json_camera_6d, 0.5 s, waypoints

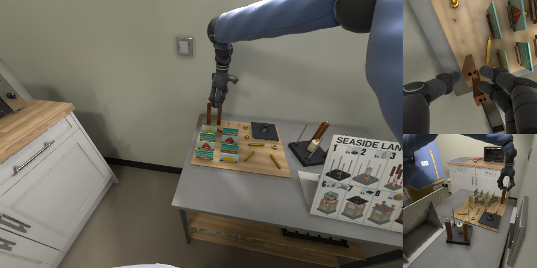R 97 -169 857, 0 74 68, -56 56 -61, 32, tips 0 -28 177, 15 26 178, -15 26 178. Base. Camera 611, 0 -74 -68
{"arm": {"position": [0.097, -0.169, 0.857], "rotation": [0.831, 0.377, -0.409, -0.556, 0.561, -0.613], "gripper": 0.032, "thumb": [0.000, -0.028, 0.177], "index": [0.015, 0.026, 0.178], "middle": [-0.015, 0.026, 0.178]}, "base": [0.000, 0.000, 0.000]}

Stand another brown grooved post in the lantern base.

{"arm": {"position": [0.096, -0.125, 0.897], "rotation": [0.836, 0.369, -0.406, -0.548, 0.571, -0.611], "gripper": 0.032, "thumb": [0.000, -0.028, 0.177], "index": [0.015, 0.027, 0.178], "middle": [-0.015, 0.027, 0.178]}, "base": [0.000, 0.000, -0.001]}
